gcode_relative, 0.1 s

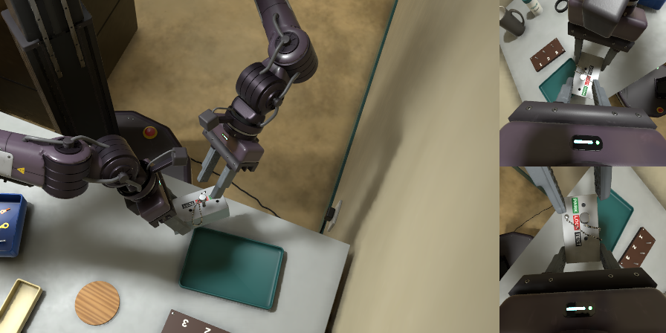R 435 0 914, 34 34 -88, 93 -22 28, 60. L 438 71 978, 22 -58 -78, -96 2 -28, 36. Base. Camera 757 -169 1898, -30 31 -90, 56 82 10

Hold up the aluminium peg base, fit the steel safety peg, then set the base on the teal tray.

T1 G91 G1 X0.0 Y0.0 Z0.0 A0.0 B0.0 C0.0 S49.8
T2 G91 G1 X0.1 Y0.4 Z-0.1
